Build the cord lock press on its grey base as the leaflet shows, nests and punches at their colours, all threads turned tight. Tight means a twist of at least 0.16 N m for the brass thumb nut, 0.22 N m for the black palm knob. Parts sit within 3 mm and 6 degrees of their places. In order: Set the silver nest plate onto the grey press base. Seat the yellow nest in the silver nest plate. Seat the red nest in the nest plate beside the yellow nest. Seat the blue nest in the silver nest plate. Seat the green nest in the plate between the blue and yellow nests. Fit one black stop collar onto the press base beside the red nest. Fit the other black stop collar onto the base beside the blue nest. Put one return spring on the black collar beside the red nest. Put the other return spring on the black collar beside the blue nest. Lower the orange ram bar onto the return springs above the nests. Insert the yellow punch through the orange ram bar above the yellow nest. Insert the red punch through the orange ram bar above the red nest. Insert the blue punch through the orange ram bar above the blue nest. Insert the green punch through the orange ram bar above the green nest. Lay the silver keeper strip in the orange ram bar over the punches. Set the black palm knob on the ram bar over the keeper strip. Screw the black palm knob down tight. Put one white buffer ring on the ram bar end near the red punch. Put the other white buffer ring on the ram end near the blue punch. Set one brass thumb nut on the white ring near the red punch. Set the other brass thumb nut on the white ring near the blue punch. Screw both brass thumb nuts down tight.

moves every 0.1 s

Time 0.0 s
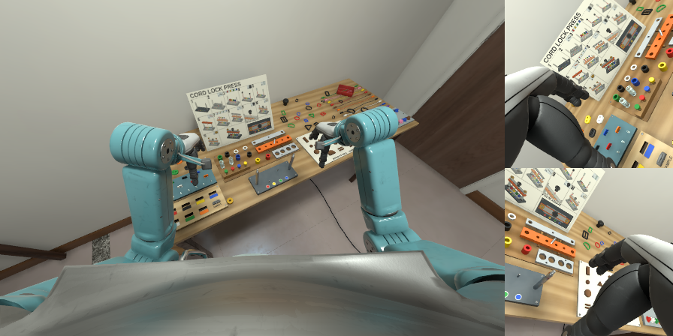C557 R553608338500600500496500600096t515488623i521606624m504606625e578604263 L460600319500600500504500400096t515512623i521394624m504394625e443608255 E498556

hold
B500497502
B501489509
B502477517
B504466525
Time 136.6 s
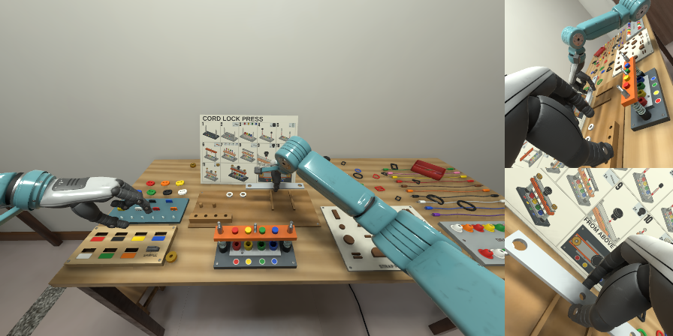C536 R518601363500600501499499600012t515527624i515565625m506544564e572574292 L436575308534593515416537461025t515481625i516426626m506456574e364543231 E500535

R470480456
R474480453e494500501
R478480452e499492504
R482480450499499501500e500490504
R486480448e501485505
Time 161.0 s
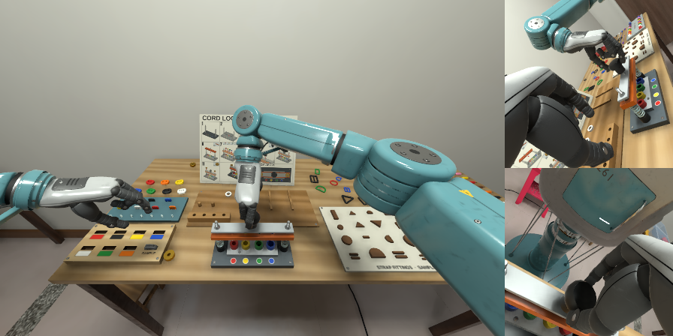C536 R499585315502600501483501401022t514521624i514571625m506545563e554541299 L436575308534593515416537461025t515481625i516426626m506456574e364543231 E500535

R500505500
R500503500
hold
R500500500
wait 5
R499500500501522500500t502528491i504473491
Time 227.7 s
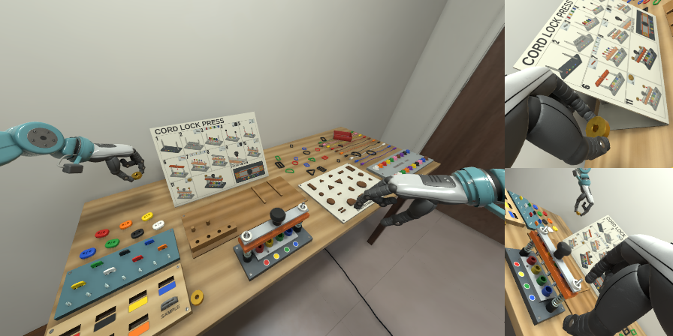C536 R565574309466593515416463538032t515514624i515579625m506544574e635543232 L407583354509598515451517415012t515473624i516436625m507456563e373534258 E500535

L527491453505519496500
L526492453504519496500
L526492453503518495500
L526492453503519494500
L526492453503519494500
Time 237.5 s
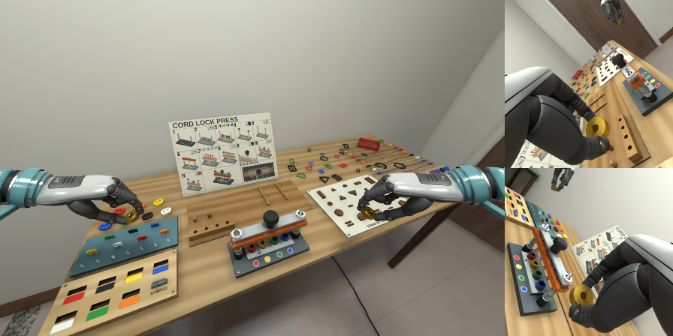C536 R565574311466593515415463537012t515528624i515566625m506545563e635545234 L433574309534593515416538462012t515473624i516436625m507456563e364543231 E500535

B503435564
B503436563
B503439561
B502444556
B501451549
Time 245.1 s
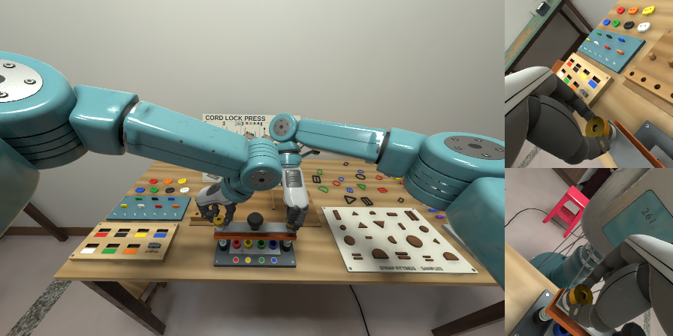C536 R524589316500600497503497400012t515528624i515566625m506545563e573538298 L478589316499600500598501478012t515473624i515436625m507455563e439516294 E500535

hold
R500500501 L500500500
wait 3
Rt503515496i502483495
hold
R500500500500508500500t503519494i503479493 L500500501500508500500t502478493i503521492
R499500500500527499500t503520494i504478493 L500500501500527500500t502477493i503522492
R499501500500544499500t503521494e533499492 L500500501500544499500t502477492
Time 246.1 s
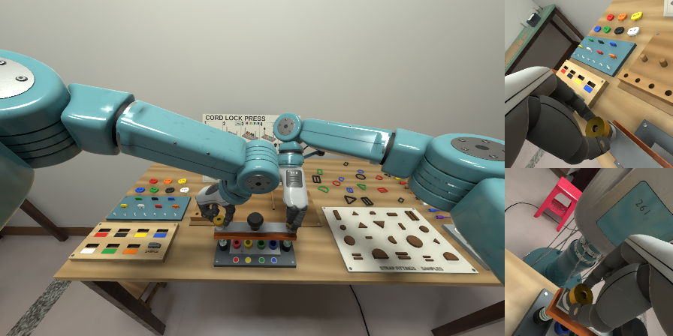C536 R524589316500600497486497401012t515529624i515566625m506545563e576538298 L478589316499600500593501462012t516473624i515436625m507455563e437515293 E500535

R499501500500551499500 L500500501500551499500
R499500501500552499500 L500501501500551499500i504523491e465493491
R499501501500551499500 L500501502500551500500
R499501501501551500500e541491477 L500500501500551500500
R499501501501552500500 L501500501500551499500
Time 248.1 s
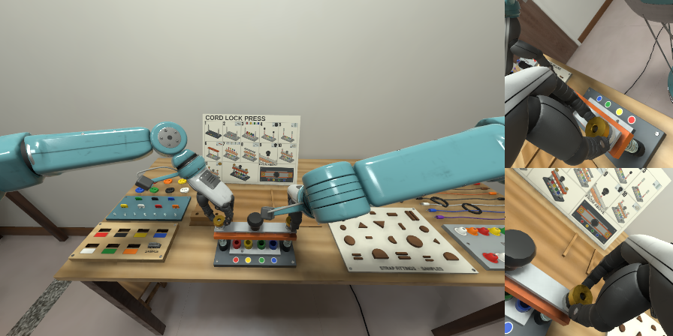C536 R525589316499600500519500598012t515527624i516564625m506545563e591521289 L479589317500600500410501543012t515473624i515437625m507455563e402535289 E500535

R501501500500553499500 L500501498500552501500
R501501500500553499500e453493511 L500500497501552501500e544503518
R501501500500553499500e458493508 L500501498501553501500
R501501499500553499500e463497506 L499501498500553501500
R501501499499545499500e469495502 L500500498500544501500
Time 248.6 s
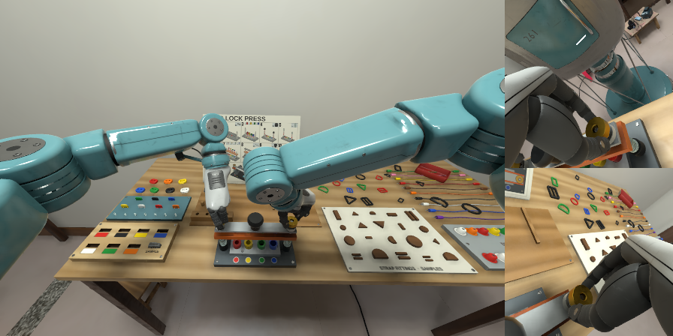C536 R525589316499600501591500542012t515527624i516564625m506545563e569518294 L479589316501600500482501598013t515474624i515438625m507455563e424538297 E500535

R501501499499525499500 L500500499500525502500
hold
R501501500499502499500
L500500499501500501500t500476492i504521492
hold
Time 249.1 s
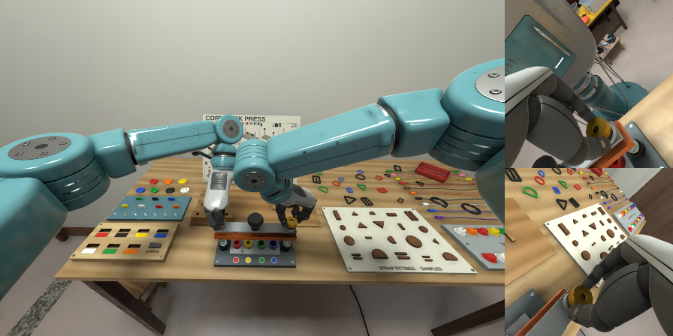C536 R525590316500600501598500520012t515527624i516564625m506545563e565517294 L479590316500600499504501600013t516474624i515438625m507455563e429538298 E500535

hold
Rt503515496i501489497 L499501499t500485496i501513496
R501502500t500503500i500498500 Lt501497500i499502500
Rt500499500i500501500 Lt501500500i499499500
R501501499499496499500t500499500i500501500 L500500500501497501500t501501500i500498500
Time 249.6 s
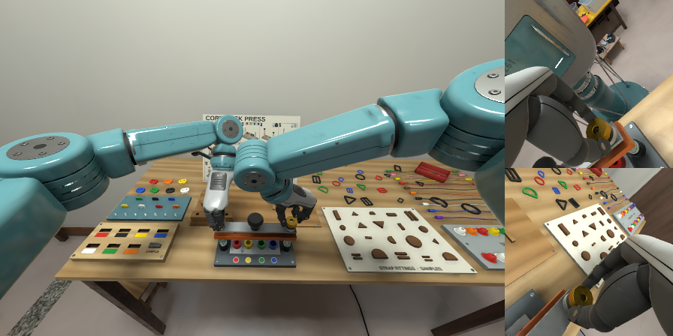C536 R525590316500600501598500520015t514525625i515565625m506545563e565517294 L479590316500600499504501600016t515477624i515437625m507455563e429538298 E500535

R500500500499479499500t500499500i500502500 L500501501501479501500t501501500i500497500
R500500500500460500500t500499500i500503500e519491494 L500500501500460501500t501501500i500497500e470501495
R500500500500450500500t500496499i500506500m500499503 L500500501500450500500t501504500i500492500m500501503
R500499500500448500500t500496499i500506500m500499506 L501500501500448500500t500504500m500501506e455497486
R499499501500448500500t500498499m500500507e539496488 L501500501500448500500t500502500
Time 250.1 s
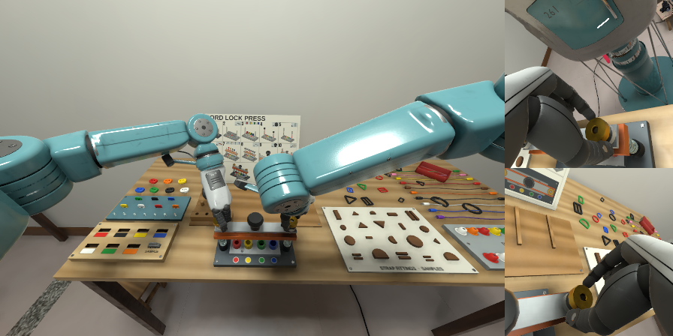C536 R525589316500600501564500577022t515520624i515571625m506544565e576513291 L479589316499600500442500581023t516480624i515429625m507456566e414537294 E500535

R499500500500449500500m500500506 L500500502500448500500t499499500m500500506
R499500500500449500500t500501500m500500506e547504483 L499500502500448500500m500500506
R500500501500449500500 L499500502500448500500
R500500501500451500500e543509479 L500499501501451499500e474477478
R500500500500454500500 L500499500501454499500e485467481
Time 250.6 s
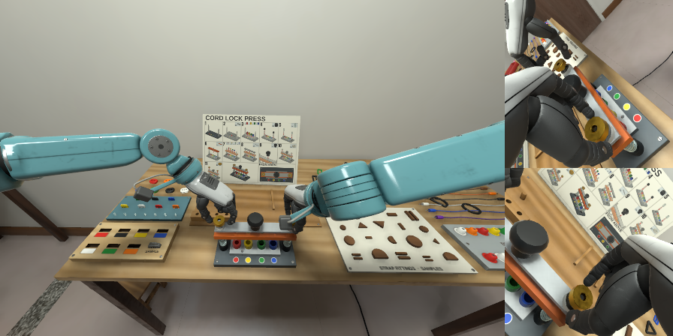C536 R524590317500600500476500597023t515520624i515573625m506544574e599516282 L479590317499600500400499501023t515480624i516427625m507456573e395531283 E500535

R499499500500459501500 L500499500500459499500e496462484
R499500500500464501500e515498487 L500499500500464499500m500500501
R499500501500468500500 L500500500499468499500e506473493
R499500501500469500500 L499501500499468500500e506487498
R499500501500468500500e509518501 L499500501500467500500
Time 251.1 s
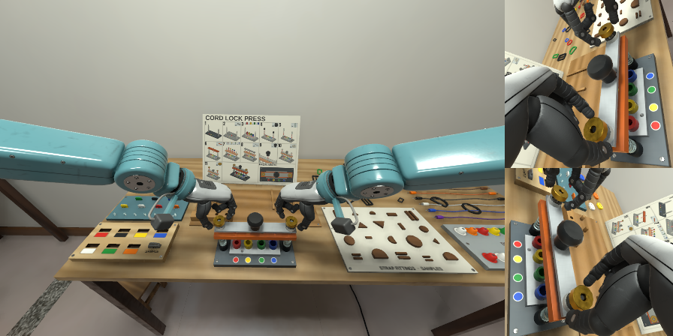C536 R524589316500600499422500562023t515520624i515573625m506544574e606515276 L479590316500600499420499440023t515480624i516427625m507456574e396515278 E500535

R500500501501467500500 L500500501500466500500
R500500500500465500500 L500499502500465500500
R500500499500461500500 L499499501500461500500
R499501498500457500500 L499500501501457499500
R500501499500453500500 L500500500501454500500e538492517
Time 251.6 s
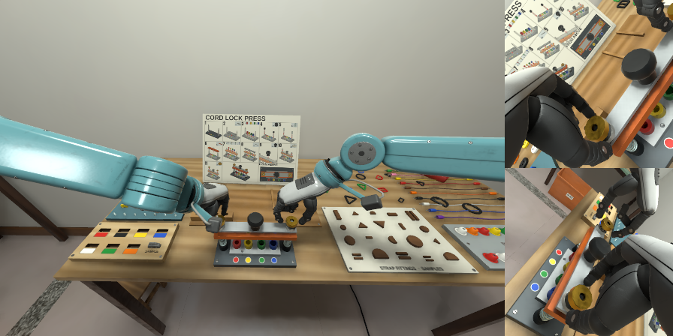C536 R524589316500600499400500500023t515520624i515573625m506544574e607530281 L478589317500600500476500403023t515480624i516427625m507456574e404513283 E500535

R499500499500450500500e472516523 L499500500500451500500e546490516
R499500499500448500500 L499500499500448500500
R500500498501448500500e461508523 L499500499500448500500e547497513
R501501498501448500500 L499500499500448500500
R501501499500448500500e457502518 L500500499500448500500
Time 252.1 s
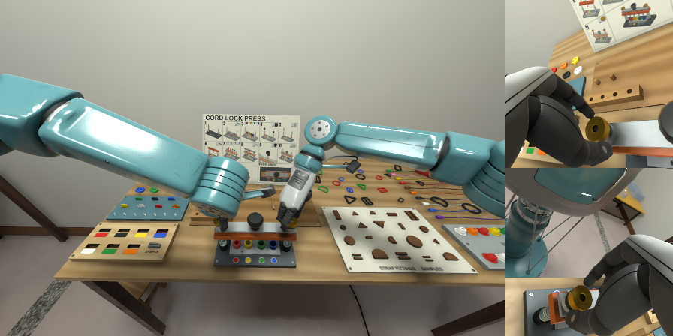C536 R524589316499600500440499420023t515520624i515573625m506544574e589537293 L478589317501600500563500422023t515480624i516427625m507456574e427511291 E500535

R501501499500448499500 L500501498500448500500e533509508
R501500500501451499500 L500500499500451500500
R501500500501468499500 L500499499500468501500
R500500500501487499500 L501500499500487501500
L500501500500498500500
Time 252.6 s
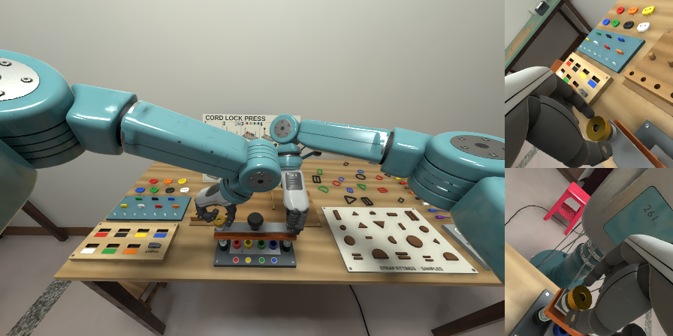C536 R524589315500600499503499400023t515520624i515573625m506544574e574537298 L478589316500600501598500479023t515480624i516427625m507456574e439515293 E500535

hold
Rt500502500 Lt500498500i500501500
R500501500500503500500t500507500i499494500 L500500500500503500500t500492500i500507500
R500501500500506500500t500511500i500490500 L500500500500506500500t500494500i500506500
R500500500500509500500t500506500i500492500 L500499500500510500500t500494499i500506499m500500499
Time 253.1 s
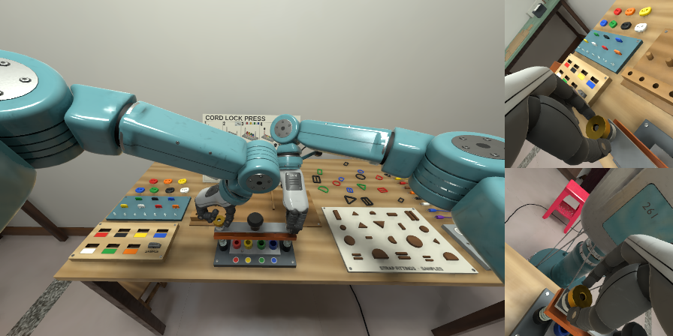C536 R524589315500600500499500400016t515525624i515568625m506544574e575537298 L478589316500600500597500475016t515475625i516432625m507456574e438515293 E500535

R500500500500514500500t501503499i501499499 L500499501500515500500t501487497i501511497m500500497
R500500500500529500500t502511497i502494498m500500497e522499494 L500500501500529500500t501481494i502516495e487492494
R500500500500544500500t503519494i502485495 L500500501500544500500t501480493i502517494m500500497
R500500500499552500500t503520494i502484495m500500497e543496484 L500500501500552500500t502479493i503517494m500500497
R500500500499555500500t504523493i502481494m500500497 L500499502500554500500m500500497
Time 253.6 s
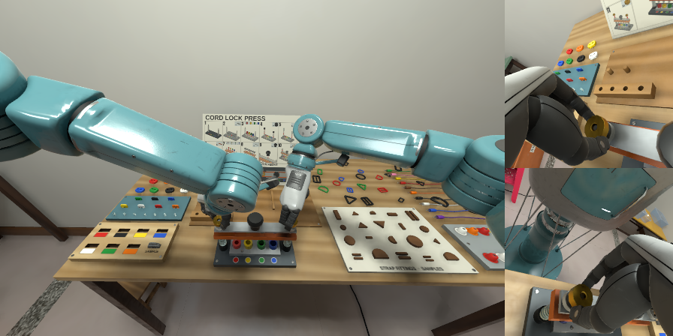C536 R524589316501600500443500418012t513527624i516564624m507544571e588537294 L478590316500600500565500424012t515473624i515436624m507456570e428512291 E500535

R500499500500555501500m500500497e545492476 L500499501500554499500t502480494m500500497e454496486
R500499500500555501500t505523493m500500497 L501499501500554499500m500500497
R500500501500554501500m500500497e534484474 L502499501500554500500
R500500501500552501500m500500497 L502500501500552500500m500500497
R500499500500546501500e514469480 L502499500500546499500e464508483
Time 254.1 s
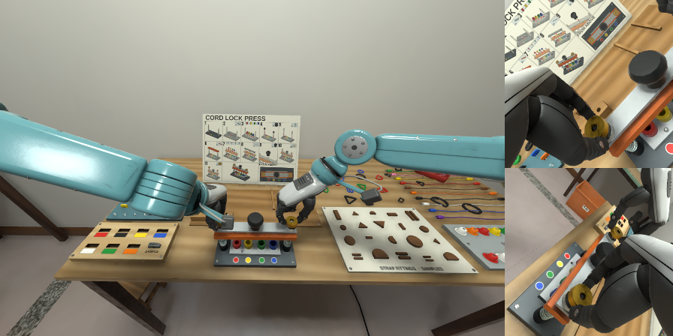C536 R524589316501600500400501493012t514527624i516564624m507544567e607530281 L478590317500600500482500402012t514473624i516436624m507456566e404514283 E500535

R500499500500539501500m500500497 L502500500500539499500m500500497
R500500500500534501500e496465490 L502500500500534500500e489498490
R500500499500532501500e493472493 L502500499499533500500
R500500499499532500500m500501499e495487498 L502500499499532500500
R500500500499533500500 L502500500500532499500e492517502
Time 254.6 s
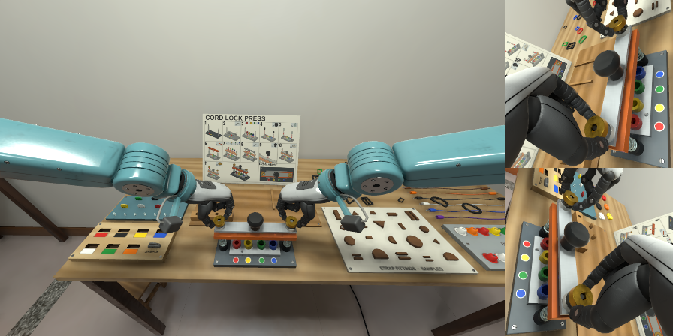C536 R524590316500600499421500561012t513527624i515564625m507544563e607516276 L478590317499600499421499439012t514473624i516436624m507456563e397514278 E500535

R500500500500533500500 L502500500500533500500
R500500500501535500500 L502499499499535500500t505479494m500499499
R500500500500538500500 L502500498499538500500
R500500500500542499500e470493518 L502500498499542499500
R500500500500548499500 L502500497499548500500
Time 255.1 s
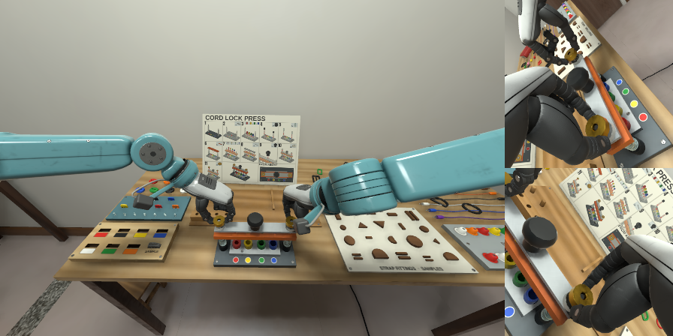C536 R524589316499600500476500597012t513528624i515565625m507545563e599514281 L478590317500600500400500501013t517473624i516436624m507455562e395529283 E500535

R501500500500553499500e450489522 L502500497499553500500e531520524
R501500500500555499500 L502500496499555500500
R501500500500555499500e448497517 L501500496499555500500
R501500500500555499500 L501500496499555501500t501480493
R501500500500556499500 L500500496499556501500e549502517
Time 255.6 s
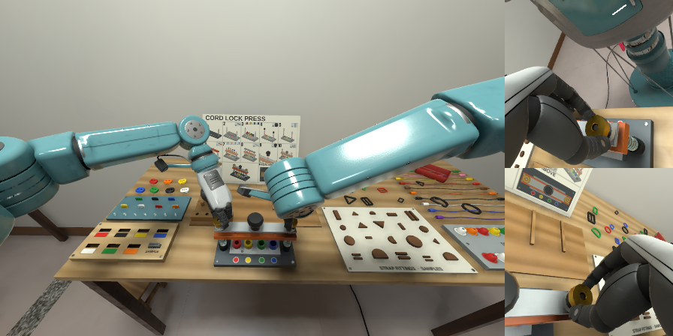C536 R525590316499600500566501575012t514527624i515564625m507545563e575512291 L479590317500600501444500583013t516473624i516436624m507455562e414538295 E500535

R500500499500556499500 L500500497499556501500e547498512
R500500499500547499500t506523493 L500499497499547502500
R500500500499526499500 L500499497499526502500
R501500500499509499500 L500499498500509501500
hold
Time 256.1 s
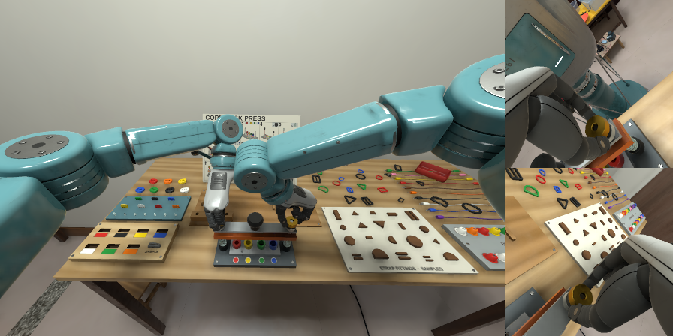C536 R525590316500600501598500521012t515527624i515564625m507545563e564515294 L479590316500600500504500600013t516473624i516436624m507455562e429537298 E500535

hold
Rt502514496i502489496 L500500498t502487497i501510497
Rt500502500i500498500 Lt500498500i500502500
Rt500499500i500501500 Lt500501500i500499500
R501500501500497499500t500499500i500502500 L500499499499497501500t500501500i500498500
R500500501500479499500t500499500i500502500e507494497 L500500499500479501500t500501500i500498500
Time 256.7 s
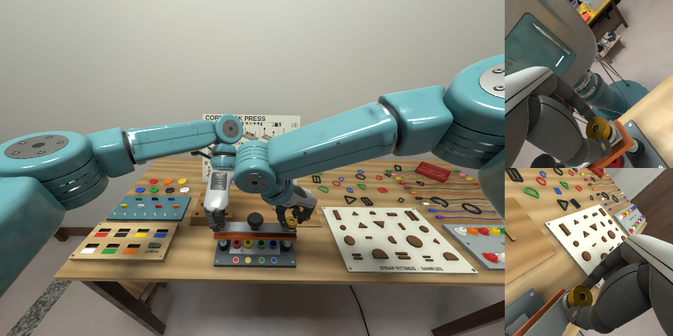C536 R525590316500600501597500525016t515524624i515566625m507545563e564515294 L479590316500600500499500600017t515476624i516434624m507455562e429537298 E500535

R500500501500460500500t500499500i500503500 L500500500500460500500t500501499i500497500
R500500500500450500500t500496499i500505500m500499503e528489491 L500500500500450500500t500502499e459499490
R500500500500448500500t500496499i500505500m500499506 L501500501500448500500
R499499501500448500500t500497500 L501499501500448500500t501501500e456494483
R499499501500449500500t500499501i500502501m500500506 L500499501500448499500
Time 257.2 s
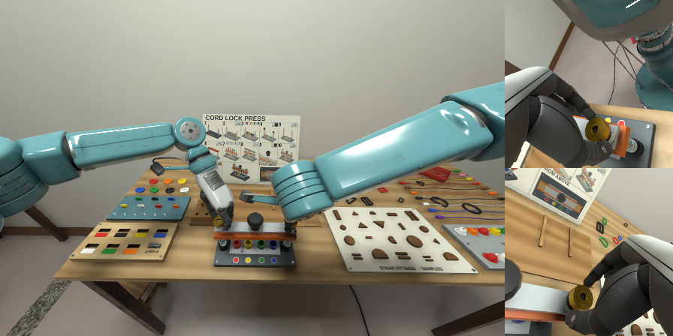C536 R525590316500600501539500592023t515520624i515572625m507544568e579512289 L479590316499600500421499561020t516479623i516432624m507455562e409536292 E500535

R499500500500449500500m500500506e547503483 L500500501500448499500t500501501i500498501m500501505e461488478
R499500500500449500500t500501500i500501500 L500500501500449499500i499497501m500501506
R500499500500452500500 L499499501500452499500i499497501m500500506
R500500501500455500500e535508481 L500499500500455499500i499498500m499500506e486468482
R499500501500460500500 L500500500500460499500i500498500m499500506
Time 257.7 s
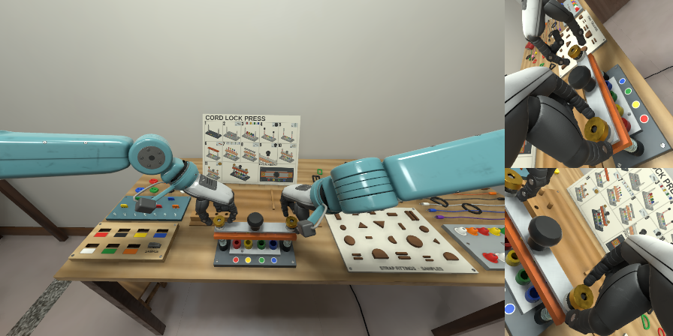C536 R524590316500600500455500589023t515520624i515573625m507544574e602515280 L479590317499600500402499478022t516480624i515428625m506456571e394526281 E500535

R499500500500465501500e514498488 L500499500500466499500m500500502e505462488
R499500500500469501500 L500500500499469499500m500500502
R500499501500470500500 L499500500499469500500m500500502e506485497
R499499501500469500500e507511500 L499500500499468500500m500500502e500508503
R498500501501468500500e511529504 L499500502500467500500m500500501e497520508
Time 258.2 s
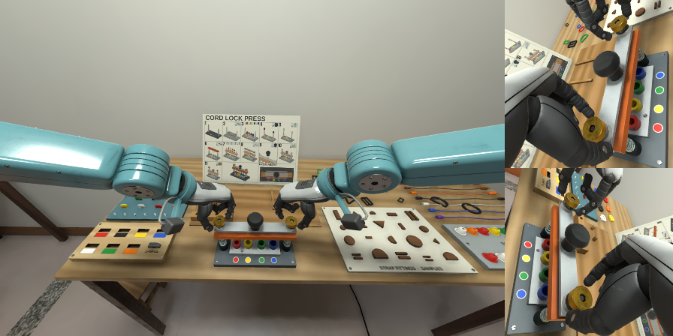C536 R524589317500600500413500550023t515520624i515573625m507544574e607516276 L478590316500600499430499428023t516480624i515427625m506456574e396515279 E500535

R499501500501467500500e511545508 L500499502501466500500
R501501499500461500500e504547512 L500499501501461500500
R501500499500456500500 L500499500500456500500e526498517
R500500499500452500500 L499500500500452499500
R499501499500449500500 L498501500500449500500e543495520
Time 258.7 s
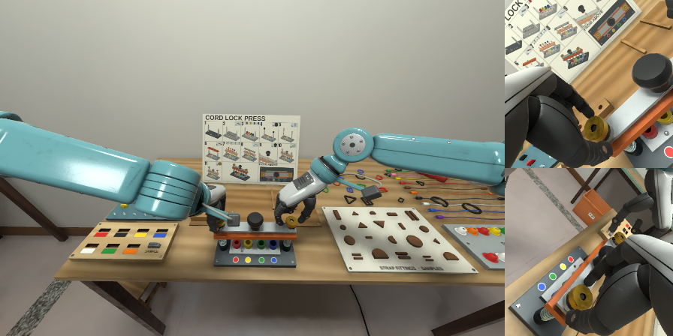C536 R524589316500600499403500476023t515520624i515573625m507544574e606535283 L478589317501600499500499400023t516480624i515427625m506456574e406518286 E500535

R499500499500448500500 L499500500500448500500
R500500498501448500500e460506524 L500500499500448501500e550491513
R500501498501448500500 L499500499500448501500
R500501499501448499500e456499518 L499499499501448501500e541500507
R501501499501448499500e456493515 L500501498500448500500
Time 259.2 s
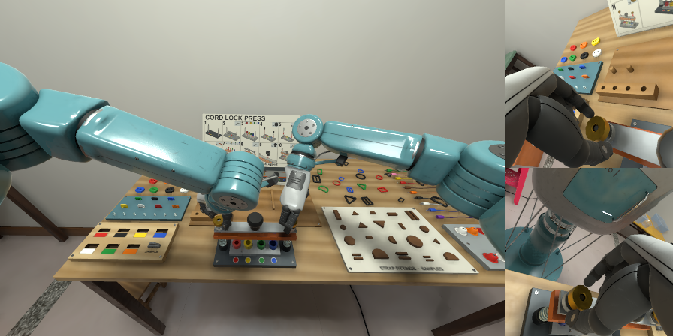C536 R523589315499600499463499407023t515520624i515573625m507544574e585539295 L478589316500600501581500442023t516480624i515427625m506456574e429516293 E500535

R501500499501449499500 L500501498500450500500e532500503
R501499500500465499500 L501500499500466500500
R501500500500485499500 L500499500501486500500
L500501500500497500500
Re500500501 Le502497499
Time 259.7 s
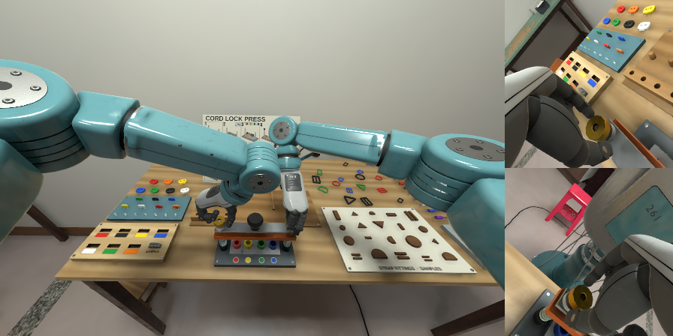C536 R524590316500600499503499400023t515520624i515573625m507544574e574538298 L478590316500600501598500479023t516480624i515427625m506456574e438517294 E500535

hold
hold
R500499500500503500500t500502500 L500500500500503500500t500498500i500502500
R500500500500507500500t500507500i500494500 L500500500500507500500t500493500i500507500
R500500500500510500500t500511500i500489500 L500500500500510500500t500494500
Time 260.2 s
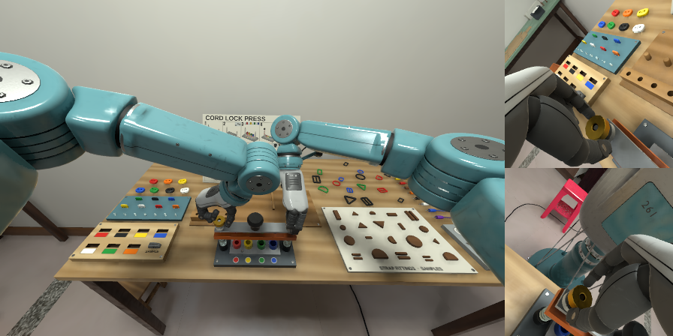C536 R524590315500600499497499400018t515524625i515570625m507544574e575538298 L478590316500600501596500472017t516476624i516431626m506456574e438516294 E500535

R500500500500515500500t500502500i500499500 L500500501500516500500t500494499i500506499m500500499
R499501500500530500500t501507498i501496499m500500499 L499500501500530500500t501487496i502513496m500500497
R499501500500545500500t502516495i502489496m500500497e537500489 L499500501500545500500t501484496i502514496
R500500500500553500500t503522493i503482494 L500499501500553500500t500487497i501510497m500500497e466491491
R500499500500555500500m500500497 L500499501500554500500t500486496i501512496m500500497
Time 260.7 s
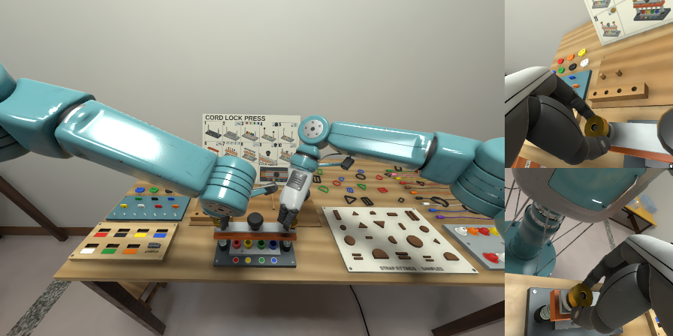C536 R524590316501600500434501425012t512527624i516564624m507544571e588537293 L478590316500600500555500417012t516473624i516435625m506456571e427512291 E500535

R500499500500555501500t505523493i502482494m500500497e545494476 L501499501500554500500t500484496i502514496m500500497e454498487
R500499500500555501500m500500497 L501499501500554500500t500481494i502516495m500500497
R500499500500554501500m500500497e534484474 L501499501500554499500t501479494i503518494m500500497e450506481
R500499500500552501500m500500497 L501500501500552499500m500500497
R500499500500546501500e514470481 L501499501500546500500t501478493i503520493m500500497
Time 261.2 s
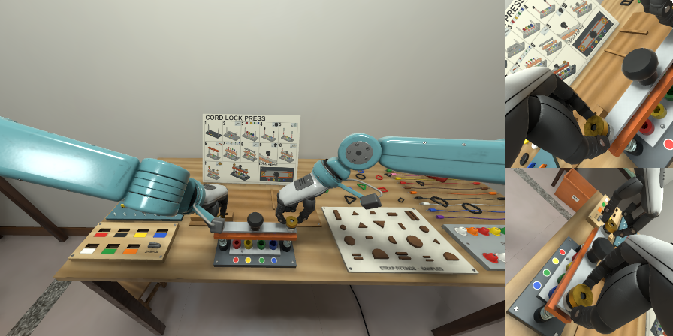C536 R524590316501600500401501512012t512527624i516564624m507544566e608531281 L478590317500600500463500407012t516472624i515435625m506456566e403514283 E500535

R500499500500540501500t506523493m500500497 L501500500500539500500t501480494i503518494m500500497
R500499500500536501500 L502500500500536500500t501483495i503516495e489496490
R499499499500534501500e500490496 L502500500500535499500t500485496i502514496m500499498
R499499499500533501500i503483494m500501498e502507501 L502500500500534499500t500487497i502511497e494503497
R500500500500534501500e500515506 L502500500500533500500t500484495i502514496e492522504
